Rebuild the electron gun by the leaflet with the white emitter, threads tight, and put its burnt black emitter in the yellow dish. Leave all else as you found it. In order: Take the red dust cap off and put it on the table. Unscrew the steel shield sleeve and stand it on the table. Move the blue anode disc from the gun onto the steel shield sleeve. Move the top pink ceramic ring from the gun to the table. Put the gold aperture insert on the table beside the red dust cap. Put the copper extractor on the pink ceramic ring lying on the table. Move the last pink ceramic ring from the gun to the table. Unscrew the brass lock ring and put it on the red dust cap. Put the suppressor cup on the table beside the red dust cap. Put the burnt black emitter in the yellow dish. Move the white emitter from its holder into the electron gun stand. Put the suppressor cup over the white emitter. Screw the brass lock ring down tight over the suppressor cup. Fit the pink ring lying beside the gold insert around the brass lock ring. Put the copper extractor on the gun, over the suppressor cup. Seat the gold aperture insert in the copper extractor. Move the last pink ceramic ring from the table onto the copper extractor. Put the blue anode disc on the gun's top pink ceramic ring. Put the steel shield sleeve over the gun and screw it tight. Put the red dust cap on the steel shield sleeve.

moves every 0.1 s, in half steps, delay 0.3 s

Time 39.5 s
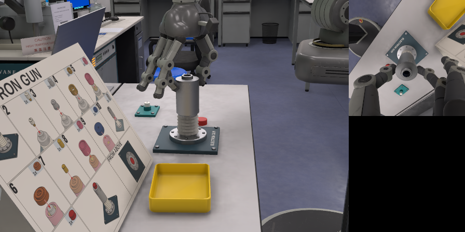C520 R503573494500600500422500438047t500463675i530595676m500534678r470603673e563470564

R500498500500398500500
R500498500500398500500
R500498500500398500500
R500498500500398500500
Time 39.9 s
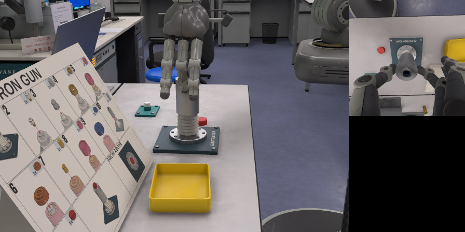C520 R503573494500600500489500401047t500463675i530595677m500534678r470603673e561471568

R500498500500398500500
R500498500500400500500
R500498500502402500500
R500498500500402500500e481514517
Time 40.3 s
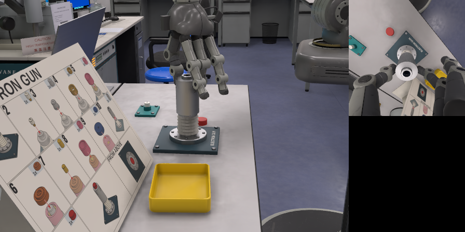C520 R503573494500600500563500422047t500463675i530594677m500534678r470603673e557473572

R500500500500404500500e471524527
R500500502500422500500e466530531
R500498500500462500500
hold
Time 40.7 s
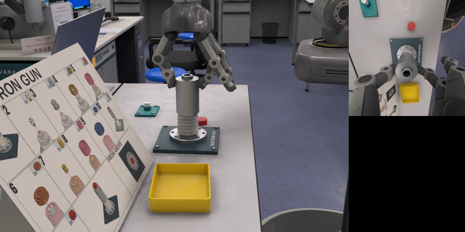C520 R503573495500600500599500489047t500463675i530595677m500534678r470603673e553476575

R500498500500500500500
hold
hold
Rt500511498m500483496r500503498
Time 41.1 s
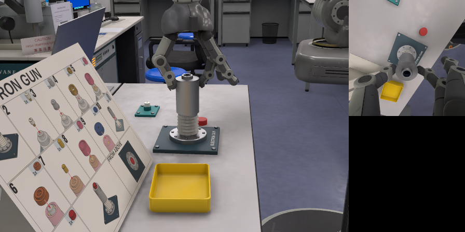C520 R503573495500600500597500524047t500463675i530594677m500534678r470603673e549480579

Rt500501500m500498500r500501500
Rt500499500m500501500
R502500500500506500500t500497500m500502500
R502500500500542500500t500496500m500503500e519482485
R500500500500580500500t500494500i500507497m500505500r500505497
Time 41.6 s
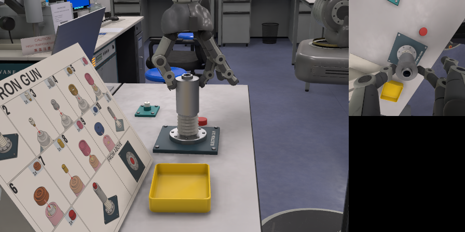C520 R503573495500600500597500524049t500462676i530594677m500535678r470603674e549480579

R500498498500596500500i500517491m500505500r500513491
R500500502500598500500t500497500i500517490r500516489
R500500500500598500500i500516490
R500500500500600500500i500514490r500509492
